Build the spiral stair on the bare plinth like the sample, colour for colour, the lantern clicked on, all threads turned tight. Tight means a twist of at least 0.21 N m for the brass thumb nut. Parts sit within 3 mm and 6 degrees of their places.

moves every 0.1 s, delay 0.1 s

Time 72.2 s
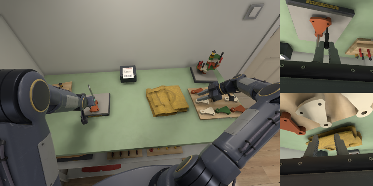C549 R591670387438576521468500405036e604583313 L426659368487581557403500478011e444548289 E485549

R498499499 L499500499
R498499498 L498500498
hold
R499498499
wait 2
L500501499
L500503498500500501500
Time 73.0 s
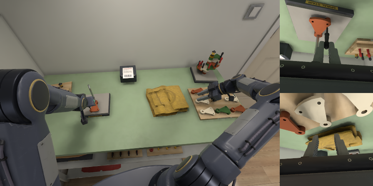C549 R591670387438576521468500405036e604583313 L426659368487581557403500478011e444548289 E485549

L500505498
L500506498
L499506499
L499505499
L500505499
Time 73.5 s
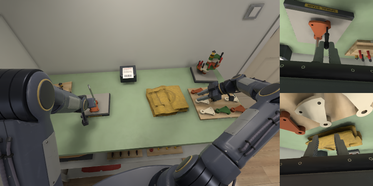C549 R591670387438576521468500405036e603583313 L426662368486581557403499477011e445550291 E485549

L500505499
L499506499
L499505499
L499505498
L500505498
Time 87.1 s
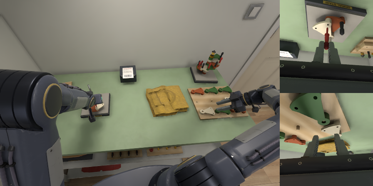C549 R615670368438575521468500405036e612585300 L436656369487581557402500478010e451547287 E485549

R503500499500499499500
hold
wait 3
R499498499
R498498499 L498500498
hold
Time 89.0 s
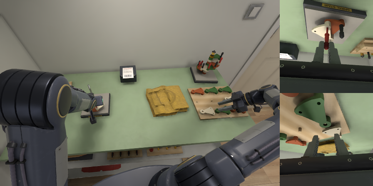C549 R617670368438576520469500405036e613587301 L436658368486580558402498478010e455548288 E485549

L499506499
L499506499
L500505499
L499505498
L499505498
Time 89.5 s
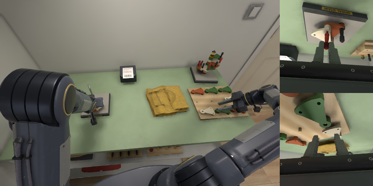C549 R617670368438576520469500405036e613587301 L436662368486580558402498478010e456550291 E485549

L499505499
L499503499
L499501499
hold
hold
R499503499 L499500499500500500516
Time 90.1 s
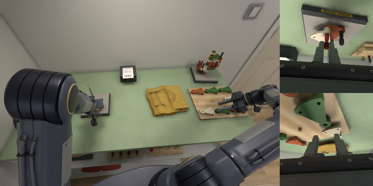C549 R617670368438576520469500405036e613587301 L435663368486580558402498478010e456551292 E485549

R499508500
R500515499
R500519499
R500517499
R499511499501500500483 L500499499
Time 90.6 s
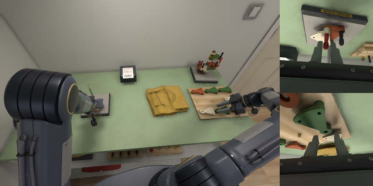C549 R617676368438576520469500405036e614591302 L435664368486580558402498478024e456551292 E485549

hold
R499501499500500500500
hold
hold
hold
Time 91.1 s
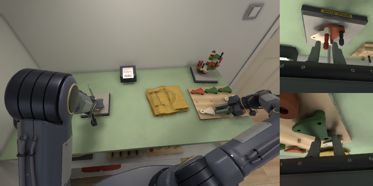C549 R617679368438576520469500405025e614593302 L436664368486580558402498478026e456551292 E485549

R499499499500500500492
L500495496
R499498499 L500490492500500499500
R500493499 L494483492
R499486499 L484480497500500499500
R495476500 L466486510500500499500
R488469500 L451493524
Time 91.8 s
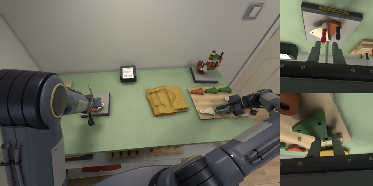C549 R617677368438576520469500405025e614591302 L433658366487580558402499478026e451547287 E485549

R469473502500501500500 L442498532
R450480503500502499500 L440498534
R439486504499503496500 L441498533
R435486504497503493500 L440499533
R435487504496503489500 L440501533
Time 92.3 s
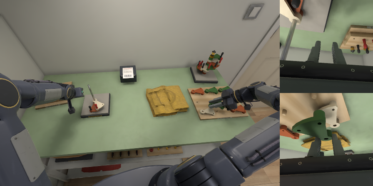C549 R599665370440577521466500406025e607575299 L406656382487581558402500479026e421554292 E485549

R437487503495503487500 L441502533
R439488502494503485500 L442504532500499500500
R439488502493503484500 L443506532
R439487503493502484500 L451508528500500500500
R439487503494502485500 L460508522
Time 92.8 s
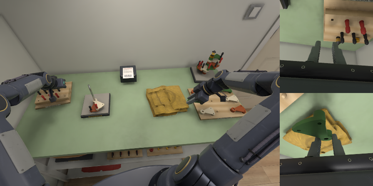C549 R566659372461591516461500408025e589556302 L376658400487581557402500478026e401574298 E485549

R438486503494503486500 L473506515
R437486503495504488500 L483504509
R436486504497503492500 L493501504
R436486504498503497500 L498499501
R435485505500503501500
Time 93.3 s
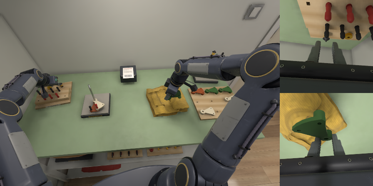C549 R535653375483598509457501410025e570550310 L363661407487581557402500478026e396589303 E485549

R434486505502503504500
R432485505504503508500 L501499499
R433485505506503511500
R433484506507503514500
R431484507508503515500
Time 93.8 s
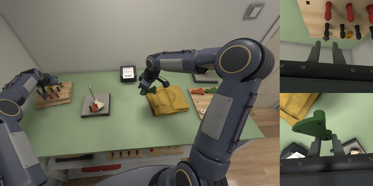C549 R500646378476596514452500412025e558551316 L363661407487581557402500478026e396589303 E485549

R432484507509503516500
R431483507510503516500
R432483507509503515500
R434484507508503513500
R435484507506503510500
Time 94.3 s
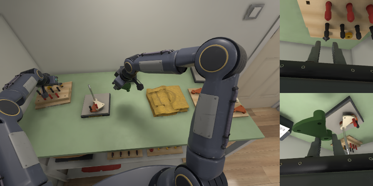C549 R465638382453583529447500415025e546552320 L363661407487581557402500478026e396589303 E485549

R438485506505502507500
R448487504503502504500
R460490503502502502500
R471492502
R481495502500501500500
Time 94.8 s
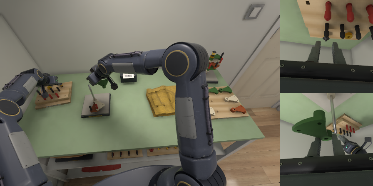C549 R435631385445575537444500417025e527555322 L363661407487581557402500478026e396588303 E485549

R491497501500501500500
hold
hold
hold
R501499499
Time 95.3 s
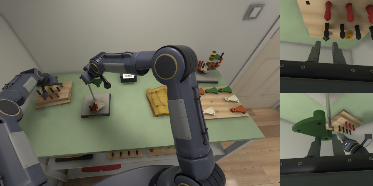C549 R430630385446575537443500418025e522556322 L363661407487581557402500478026e396588303 E485549

L502499499
hold
L502498499
hold
hold
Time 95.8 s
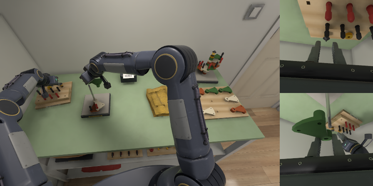C549 R430630385446575537443500418025e522556322 L363661407487581557402500478026e396588303 E485549

hold
R499500498
R497502496
R495503494
R495503494
R498505496
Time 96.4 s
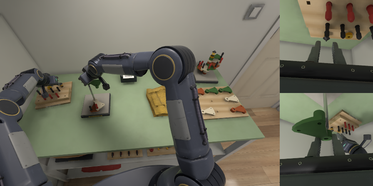C549 R428631384446575537443500418025e521557321 L363661407487581557402500478026e396588303 E485549

R500509498
R501514499
R502519499
R502528499
R502538499
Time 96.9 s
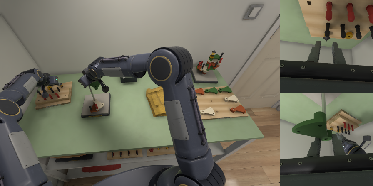C549 R427633384444573539443500418026e519557322 L363661407487581557402500478026e396588304 E485549

R502545499
R503544497
R505555496
R503556497499500499490
R503545497500500499490
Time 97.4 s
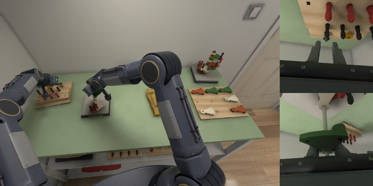C549 R427650384445574538443500418028e514563326 L363661407487581557402500478026e396589304 E485549

R504555496
R506554494
R500499501501500501500
R500498501
hold
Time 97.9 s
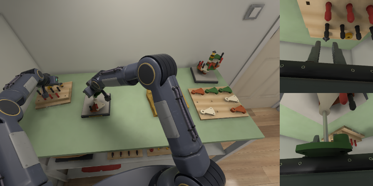C549 R426654385448577536444500417031e512566327 L363661407487581557402500478026e397589303 E485549

R502501499
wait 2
R502501499
R502501499
R501499499500500500500
hold
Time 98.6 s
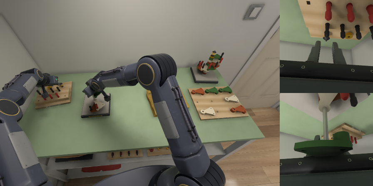C549 R425654385446575538444501417028e512566326 L364661407487581557402500478026e397588303 E485549

hold
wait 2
R502499499500500501514
hold
hold
R502499499501500500500
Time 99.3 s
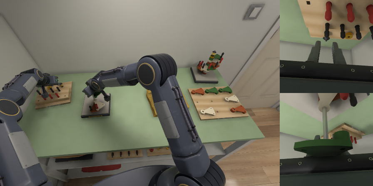C549 R425654385446575538444501417030e512566326 L364661407487581557402500478026e397588303 E485549

hold
hold
R501498500
R501495499500501501500
R502489499500503501500
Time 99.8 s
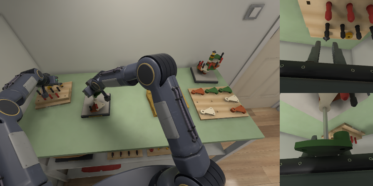C549 R425653385446575538444501417042e512566326 L363661407487581557402500478026e396588303 E485549

R503484497499505501500
R504482497500509501500
R506485497500514501500
R506488497501517502500
R506489498502518502500
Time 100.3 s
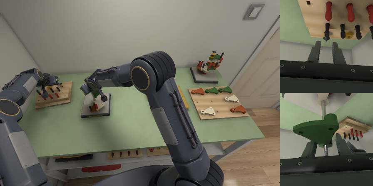C549 R427646384451574546431500428042e508559318 L363661407487581557402500478026e396588303 E485549

R506491499502517501500
R504492499501513501500
R504495499501509500500
hold
hold
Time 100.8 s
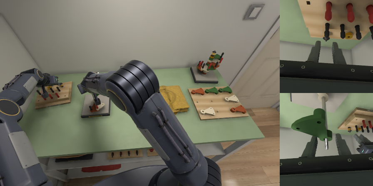C549 R429643384462572558416500445042e496556302 L364661407487581557402500478026e397588303 E485549

hold
hold
hold
R502500499
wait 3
R502498499501500501500
R502497498502500502477
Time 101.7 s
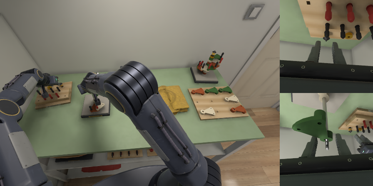C549 R429643384462572558416500445042e495557301 L364661407487581557402500478026e397588303 E485549

R502497498502500502500
hold
hold
hold
R502499500
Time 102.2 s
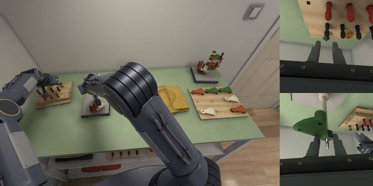C549 R429642384461570559416499445026e495556300 L364661407487581557402500478026e397588303 E485549

hold
R501499500499500499491
R501499500497500498500
R501499500496500497500
R501498500496500497500
R501498500497500498500
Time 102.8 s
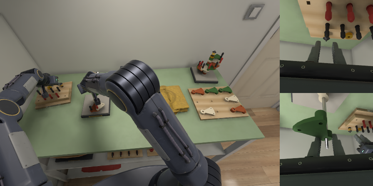C549 R429642384463573557416500445025e497556302 L364661407487581557402500478026e397588303 E485549

hold
hold
hold
R501501500
R501503500
R501505500500498500500
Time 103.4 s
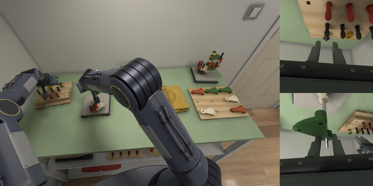C549 R429642384464576555416500445025e498556304 L364661407487581557402500478026e396588303 E485549

R500505500501495500500
R500505499501493500500
R500506499500493500500
R500507499500493500500
R500506499500493500500
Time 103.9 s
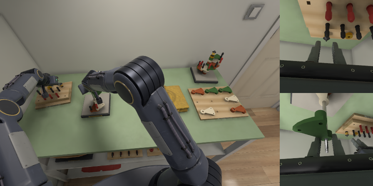C549 R429645384460576552421500439025e500557308 L363661407487581557402500478026e396588303 E485549

R501506500500493500500
R501505500500494501500
R500505499500494501500
R500505499500493500500
R500505499500493500500
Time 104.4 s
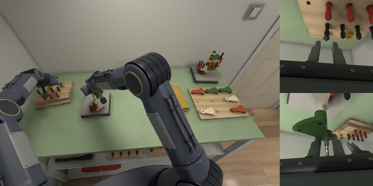C549 R429648383454575547429500430025e505559314 L363661407487581557402500478026e396588303 E485549

R501505499500493500500
R501505499500494500500
R501505499500493500500
R500505499500493501500
R501506499500493501500
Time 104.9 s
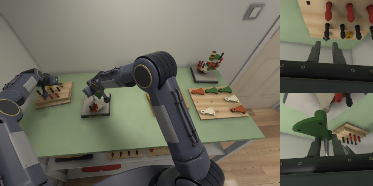C549 R428651383449576541438500422025e510561321 L363661407487581557402500478026e396588303 E485549

R501506499500494500500
R501505499500495500500
R500505499500497500500
R501506500
R501506500
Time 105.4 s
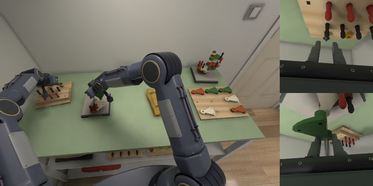C549 R428654383445576535446500416025e515565327 L363661407487581557402500478026e396588303 E485549

R501505500
R501505500
R501505500
R501506500
R501506500
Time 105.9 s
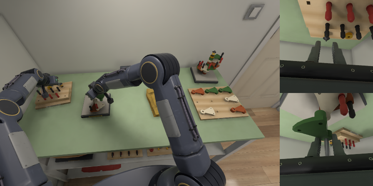C549 R428658383445576535446500416025e514566328 L363661407487581557402500478026e396588303 E485549

R501506500
R501505500
R501505499
R501505500
R501506500
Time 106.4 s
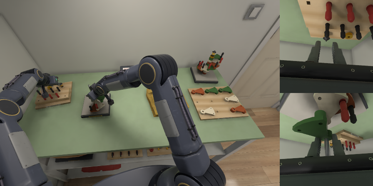C549 R428661383445576535446500416025e513568329 L363661407487581557402500478026e396588303 E485549

R501505500
R501506500
R501505500
R501506500
R501505500
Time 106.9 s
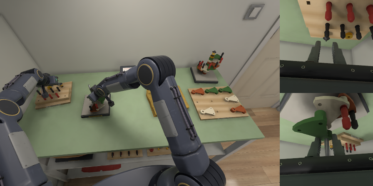C549 R428664383445576535446500416025e512569329 L363661407487581557402500478026e396588303 E485549

R501505500
R501505500
R501506500
hold
hold
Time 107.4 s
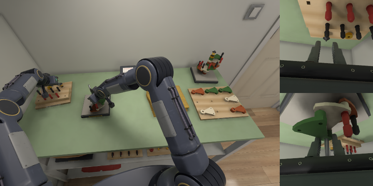C549 R428667383445576536446500416025e511571330 L363661407487581557402500478026e396588303 E485549

hold
hold
hold
hold
hold
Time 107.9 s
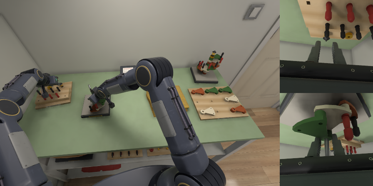C549 R428667383445576535446500416025e511571330 L363661407487581557402500478026e396588303 E485549

R501499500500500500511 L501502499
L501507499
L501513499
L501516499
R500499498 L501515499
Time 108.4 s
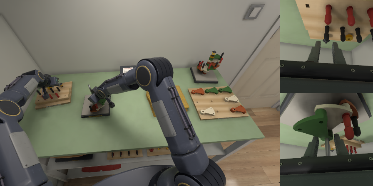C549 R428667383445576535446500416036e511571330 L363664407487581557402500478026e396590303 E485549

L501510499500500500481
L501504499
hold
hold
hold
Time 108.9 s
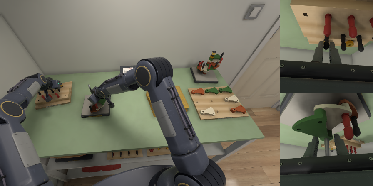C549 R428667383445576535446500416036e510571330 L363669407487581557402500478011e396592304 E485549

hold
R502498499
R504495497 L501498499500500500490
R508490495
R515480491 L501493499
R523474489 L501486499
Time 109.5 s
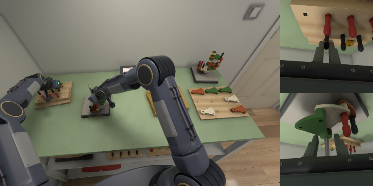C549 R430665382445576535446500416036e512569329 L363669407487581557402500478011e396592304 E485549

R539479493499499498500 L502474499
R554490500498497496500 L504467497
R566498507495497492500 L516468485
R567503509493497489500 L530478469
R568505510491497485500 L540486457
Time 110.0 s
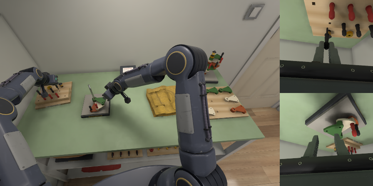C549 R454658381450581530448500414036e531561328 L367656403487581557402500478010e397583301 E485549

R569506510490497483500 L547491453
R569505510490497483500 L553495456
R569505510491497484500 L558495462
R569505510492497485500 L563495468
R569504510494497488500 L565495473
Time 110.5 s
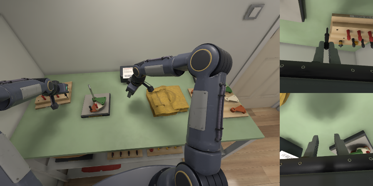C549 R490661387474596513453500412036e549562331 L393652382487581558402500478010e409558288 E485549

R566504511496497492500 L564496479
R565504512499497497500 L566495484
R564503512501497502500 L568495491
R562502512503497507500 L566495498
R561502513505497511500e551514489 L558496502
